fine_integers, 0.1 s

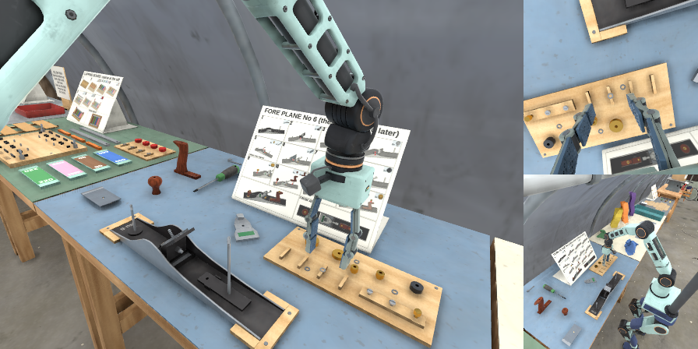R 551 -106 65, 0 0 -100, 0 100 0, 62. Base. Camera 99 -257 423, 74 53 -41, 60 -80 4
55060,-10575,6534,-41,31403,72,6159,0,0,0

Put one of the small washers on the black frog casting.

54567,-10492,4034,-46,31399,46,2193,5,-7,-1
